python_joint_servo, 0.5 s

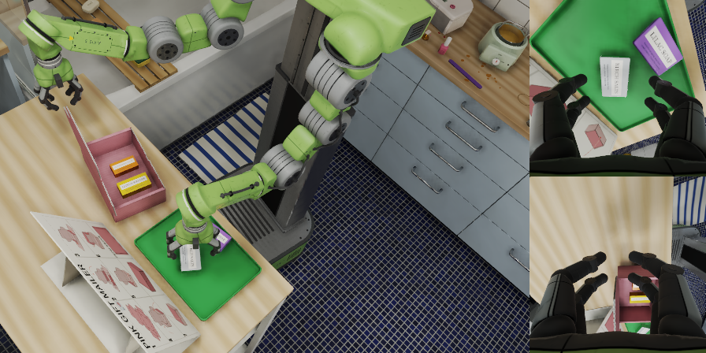R joints 13 12 60 43 114 155 -75, 568 -309 1018, -1 0 -100, -100 8 1, 31, tips 18 -23 146, 18 23 146, -18 24 147, -18 -24 146. L joints 4 -5 36 87 108 162 76, 471 227 917, 0 0 -100, -89 45 0, 87, tips 18 52 147, 18 -51 147, -18 -51 147, -18 52 147. Torso joints 767. Base. Camera 778 657 2157, -41 -35 -84, -80 58 15
right.servo_j([0.227, 0.218, 1.046, 0.749, 1.986, 2.710, -1.301])
right.gripper.move(0.031)
right.move_thumb(0.018, -0.023, 0.146)
right.move_index(0.018, 0.023, 0.146)
right.move_middle(-0.018, 0.024, 0.147)
right.move_ring(-0.018, -0.024, 0.146)
left.servo_j([0.076, -0.089, 0.626, 1.517, 1.879, 2.822, 1.334])
left.gripper.move(0.087)
left.move_thumb(0.018, 0.052, 0.147)
left.move_index(0.018, -0.051, 0.147)
left.move_middle(-0.018, -0.051, 0.147)
left.move_ring(-0.018, 0.052, 0.147)
torso.move(0.767)
base.move(0.000, 0.000, 0.000)

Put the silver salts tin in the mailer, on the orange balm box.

right.servo_j([0.227, 0.217, 1.048, 0.749, 1.985, 2.711, -1.302])
right.move_index(0.018, 0.024, 0.146)
right.move_middle(-0.018, 0.023, 0.147)
right.move_ring(-0.018, -0.023, 0.146)
left.servo_j([0.066, -0.020, 0.420, 1.555, 2.113, 2.552, 1.578])
left.gripper.move(0.072)
left.move_thumb(0.018, 0.045, 0.147)
left.move_index(0.018, -0.043, 0.147)
left.move_middle(-0.018, -0.043, 0.147)
left.move_ring(-0.018, 0.043, 0.147)
